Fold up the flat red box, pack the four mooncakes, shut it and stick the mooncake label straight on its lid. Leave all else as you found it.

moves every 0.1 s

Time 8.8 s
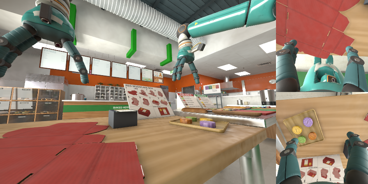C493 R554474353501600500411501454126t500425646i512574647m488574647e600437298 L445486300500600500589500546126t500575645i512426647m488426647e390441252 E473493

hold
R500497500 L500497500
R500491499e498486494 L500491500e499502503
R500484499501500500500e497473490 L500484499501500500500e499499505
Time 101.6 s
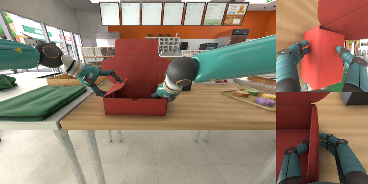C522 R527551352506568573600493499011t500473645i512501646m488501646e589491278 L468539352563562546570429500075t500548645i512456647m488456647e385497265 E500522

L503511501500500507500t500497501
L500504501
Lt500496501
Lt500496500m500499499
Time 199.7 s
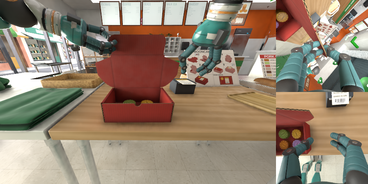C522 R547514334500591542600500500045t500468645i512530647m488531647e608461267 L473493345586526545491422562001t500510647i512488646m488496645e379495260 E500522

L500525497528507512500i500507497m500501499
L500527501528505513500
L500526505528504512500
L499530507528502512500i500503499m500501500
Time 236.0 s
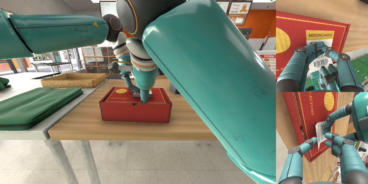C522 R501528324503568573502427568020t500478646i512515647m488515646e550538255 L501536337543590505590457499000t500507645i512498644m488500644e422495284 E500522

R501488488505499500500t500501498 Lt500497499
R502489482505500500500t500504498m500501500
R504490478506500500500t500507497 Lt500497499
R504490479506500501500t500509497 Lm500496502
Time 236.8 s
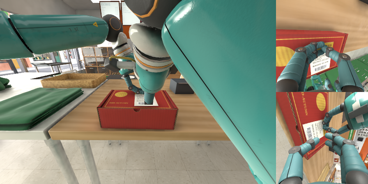C522 R503523315502560580503420560014t500485644i512516647m488516646e553540252 L501536337543590505590457499000t500507645i512499644m488500644e422495284 E500522

R503499499t500498502 L499505500t500498499m500495502
R515493492503500499500 L500501499500501501500
R528488483507500499500e520510485 L501496496500502501500
R535487481509499500500e516518471 L501493489
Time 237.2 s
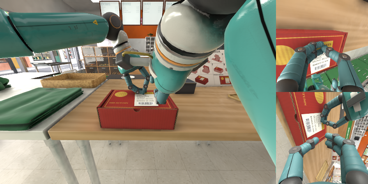C522 R511519310502554584502416554016t500483645i512516647m488516646e558542249 L501535336542590505591458498000t500506645i512496645m488497645e422495284 E500522

R538488485508499500500e510522461 L501492482500501500500
R545495499506500500500e517518463 L500496476
R550501513505501500500 L500496473
R552506519505501500500 L500500471
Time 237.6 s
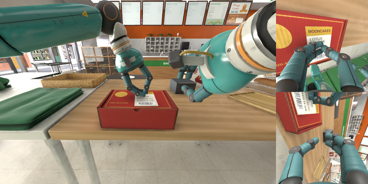C522 R532517311503547588502411547016t500483645i512516647m488516646e567549235 L501533325543590505591458497000t500506645i512495645m488496646e417496282 E500522

R553505520505500500500 L500499472t500498499
R552505519504500500500 L500504479m500500501
R548505517504500500500e539494478 L500510488m500501500
R530503511e525495486 L500513493m500501500
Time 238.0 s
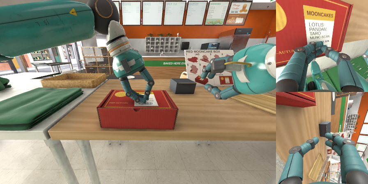C522 R553519319502541591501409541016t500483645i512516647m488516646e585548225 L501535317543590504590457497000t500505644i512495645m488496646e413499280 E500522

R511501504 L500513497
L500508507
L500506517
L500505524
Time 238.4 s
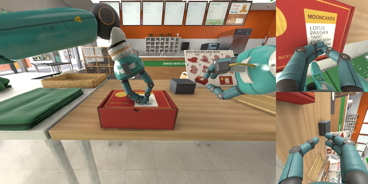C522 R554519319502541591501409541016t500483645i512516647m488516646e587548224 L502537321543590504590457497000t500507645i512498644m488499644e414499281 E500522

L500504526
L499504526m500497501
L499504523
L499504515
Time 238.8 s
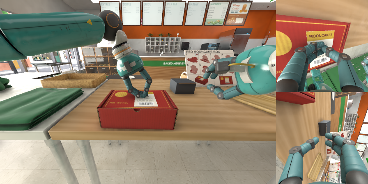C522 R554519319502541591501409541016t500483645i512516647m488516646e587548224 L502536330543590504590457497000t500507645i512498644m488499644e418497283 E500522

L499505507
hold
Lt500498499m500497502
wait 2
R500501502
Lm500496502
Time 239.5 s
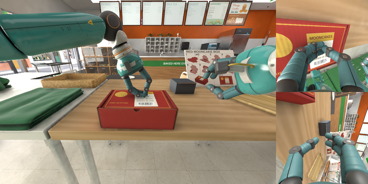C522 R554519319502541591501409541016t500483645i512516647m488516646e587548224 L502536331543590504590457497000t500507645i512498644m488499644e419496283 E500522

hold
hold
L498495502501499500500
L494485502503498500500e494497500
L483479500504498500500
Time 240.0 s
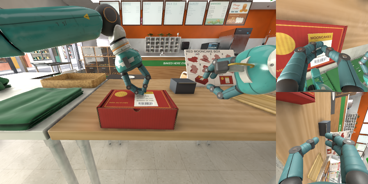C522 R554519319502541591501409541016t500483645i512516647m488516646e587547224 L500532331543590507590457497000t500506644i512496645m488496646e417496282 E500522

L471480495504498500500
L462483493504498500500
L456485492504498500500
L453486492504499500500m500501500
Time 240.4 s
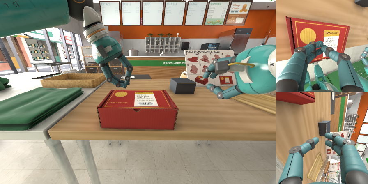C522 R554519319502541591501409541016t500483645i512516647m488516646e587547224 L482524328542589515590457497000t500506644i512495645m488496646e403493278 E500522

L453486492504499500500t500498500
R500501500 L454486491504498500500
L453485491504498500500
L453486491504498500500
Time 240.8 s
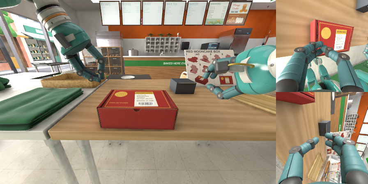C522 R554519319502541591501409541016t500483645i512516647m488516646e587547224 L462518325542588522590457497000t500505645i512495645m488496646e385490267 E500522

L457487493504498500500
L473492496
Lt500498499
L500501500
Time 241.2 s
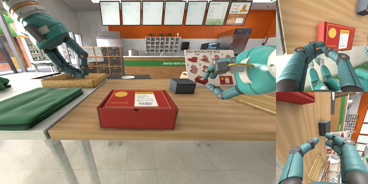C522 R554519319502541591501409541016t500483645i512516647m488516646e587547224 L452515323542587525590457497000t500505645i512495645m488496646e377487260 E500522

hold
Rt500496500i500504500m500504500
R501499498t500487500i500513500m500513500 L498499498t500507501i500492501m500493501
R503499497t500479500i500521500m500521500 L495499496t500523502i500478502m500477502
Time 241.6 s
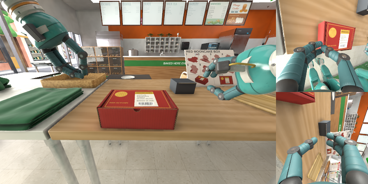C522 R554519319502541591501409541030t500476646i512523647m488523647e587547224 L452515322542587525590458497000t500508645i512492646m488493646e376487260 E500522

R504498496m500518500 L494498494t500532501i500471501m500469501
R503498496 L494499494t500528500i500474500m500472500
R503499496 L494498495t500516499
R503499497 L495498495t500506499m500492499
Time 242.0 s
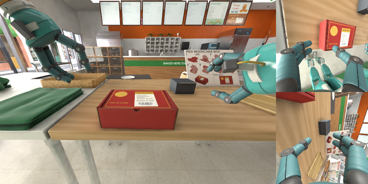C522 R556518317502541591501409541058t500462645i512537647m488537646e588547223 L449514320542587525590458497057t500538646i512464647m488464647e374486257 E500522

R502499498 L497499497
hold
hold
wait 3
R500500499
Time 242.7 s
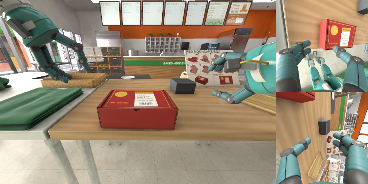C522 R556518317502541591501409541058t500462645i512537647m488537646e589547222 L449514319542587524590458497060t500539645i512462646m488462647e373486256 E500522

hold
hold
hold
hold
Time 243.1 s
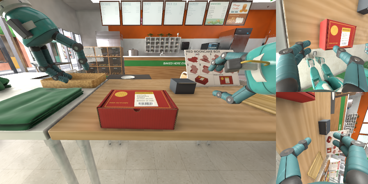C522 R556518316502541591501409541058t500462645i512537647m488537646e589547222 L449514319542587524590458497060t500539645i512462646m488462647e373486256 E500522

hold
hold
hold
hold
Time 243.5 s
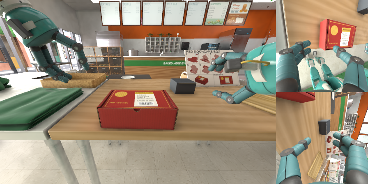C522 R556518316502541591501409541058t500462645i512537647m488537646e589547222 L449514319542587524590458497060t500539645i512462646m488462647e373486256 E500522

done
